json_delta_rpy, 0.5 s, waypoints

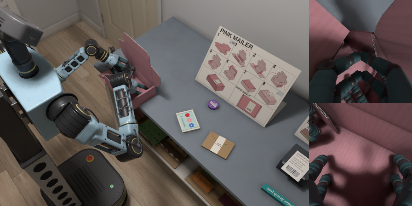R 456 -28 825, 48 23 -85, 44 -90 0, 104, tips 19 -60 131, 19 60 131, -19 60 131, -19 -61 131. L 485 72 852, 48 -52 -71, 48 -51 71, 0, tips 18 6 131, 19 -5 131, -19 -4 131, -19 8 131. Base. Camera -56 -857 1981, 36 48 -80, 76 -65 -4

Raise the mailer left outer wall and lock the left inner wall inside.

{"right": {"position": {"x": 1.1, "y": -0.5, "z": -5.1}, "rotation": {"roll": 0.0, "pitch": 0.0, "yaw": 0.1}, "thumb": {"thumb_x": 0.0, "thumb_y": -0.2, "thumb_z": -0.1}, "index": {"index_x": 0.0, "index_y": -0.1, "index_z": 0.6}, "middle": {"middle_x": 0.0, "middle_y": -0.8, "middle_z": 1.2}, "ring": {"ring_x": 0.0, "ring_y": 6.5, "ring_z": 2.1}}, "left": {"position": {"x": 2.5, "y": 0.3, "z": -1.3}, "rotation": {"roll": -0.1, "pitch": -0.1, "yaw": 0.1}, "thumb": {"thumb_x": 0.0, "thumb_y": -6.5, "thumb_z": -2.7}, "index": {"index_x": 0.0, "index_y": 10.7, "index_z": -4.8}, "middle": {"middle_x": 0.0, "middle_y": 9.2, "middle_z": -4.1}, "ring": {"ring_x": 0.0, "ring_y": -8.8, "ring_z": -3.8}}, "base": {"forward": -0.1, "left": 0.3, "turn_left": 0.0}}
